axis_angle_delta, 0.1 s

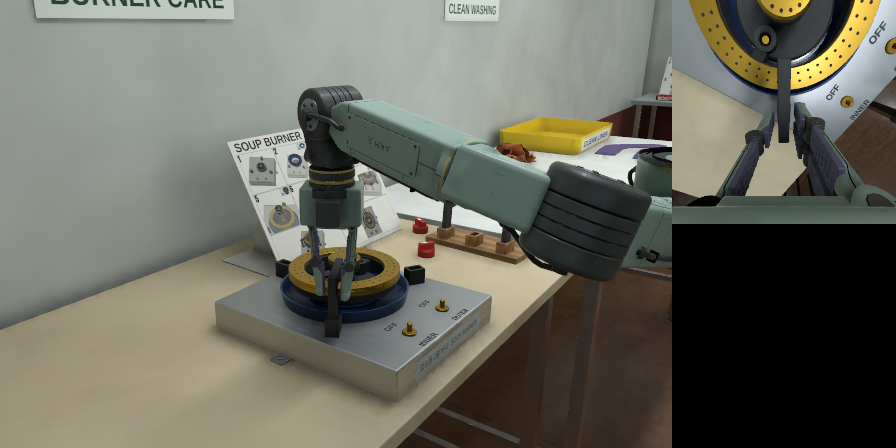R 612 291 128, 0 0 -100, -86 -51 0, 25. Base. Camera 102 916 479, 60 -74 -31, -78 -63 -1

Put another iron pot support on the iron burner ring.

position: 0.0 -0.2 2.8; rotation: 0.06 -0.10 -0.99 0.3
